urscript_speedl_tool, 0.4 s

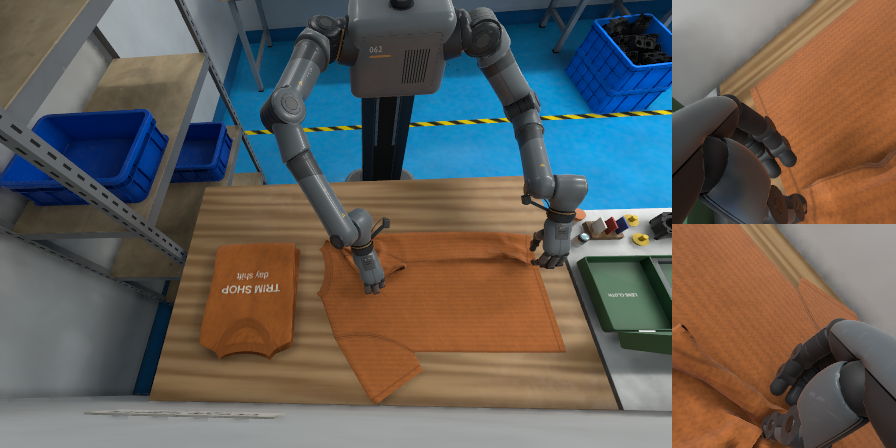R 46 925 304, 0 100 0, 30 0 -96, 18, tips 17 29 124, 25 63 124, 6 64 125, -14 62 121. L 534 894 359, -1 100 0, 2 0 100, 26, tips 17 -26 123, 25 -68 124, 6 -69 124, -15 -69 121. Base. Camera 957, -7 87 48, 100 8 0

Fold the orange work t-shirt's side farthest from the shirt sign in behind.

speedl(in_tool([-0.035, -0.062, -0.089, 0.02, -0.01, 0.29]), a=5) # right
rq_move(190) # right
set_thumb([0.000, -0.001, -0.002]) # right
set_index([0.001, 0.007, 0.000]) # right
set_middle([0.000, 0.006, -0.001]) # right
set_ring([-0.002, 0.009, 0.000]) # right
speedl(in_tool([0.003, 0.041, 0.006, 0.00, 0.00, 0.00]), a=5) # left
rq_move(198) # left
set_thumb([0.000, -0.006, 0.001]) # left
set_index([0.000, 0.004, 0.000]) # left
set_middle([0.000, 0.006, 0.000]) # left
set_ring([0.000, 0.002, 0.000]) # left
set_base([0.000, 0.000, 0.000])
